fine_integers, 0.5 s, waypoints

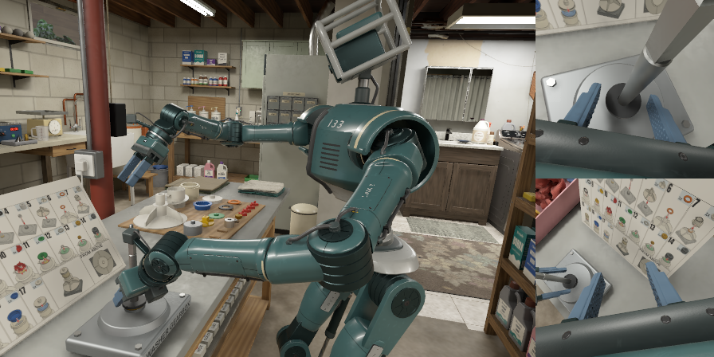R 632 -68 287, 57 30 -77, 47 -88 0, 55. L 586 155 85, 41 -57 -71, -81 -59 0, 62. Base. Camera 459 859 507, -21 -95 -22, -98 20 5
63206,-6756,28733,-27208,-6831,-9885,5544,58628,15469,8513,23344,-11896,9623,6203,0,0,0

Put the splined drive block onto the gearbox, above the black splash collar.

63156,-6753,28726,-27208,-6831,-9889,5544,57694,15052,28179,23339,-11887,9610,6203,-14,-12,-2
